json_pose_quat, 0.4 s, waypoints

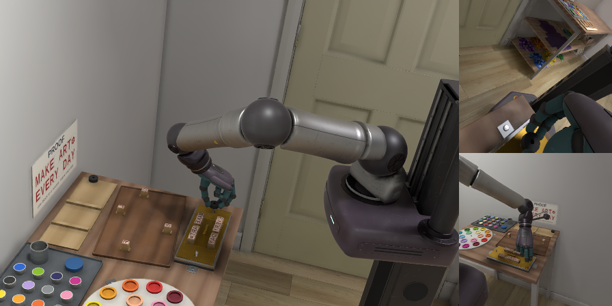R 411 -137 51, 0 0 -100, -98 -22 0, 18, tips 15 30 124, 24 63 125, 6 63 125, -10 43 56, -22 42 51. Base. Camera 532 1216 1005, -9 -86 -51, -99 2 14
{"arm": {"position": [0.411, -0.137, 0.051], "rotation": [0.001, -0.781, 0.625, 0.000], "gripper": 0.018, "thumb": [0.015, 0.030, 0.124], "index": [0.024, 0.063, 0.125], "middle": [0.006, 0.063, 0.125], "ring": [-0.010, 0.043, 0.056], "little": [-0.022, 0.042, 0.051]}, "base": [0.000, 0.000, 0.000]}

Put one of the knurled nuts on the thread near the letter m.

{"arm": {"position": [0.410, -0.139, 0.049], "rotation": [0.000, -0.781, 0.625, 0.000], "gripper": 0.003, "thumb": [0.016, 0.046, 0.119], "index": [0.022, 0.055, 0.122], "middle": [0.006, 0.056, 0.122], "ring": [-0.010, 0.043, 0.055], "little": [-0.021, 0.041, 0.051]}}
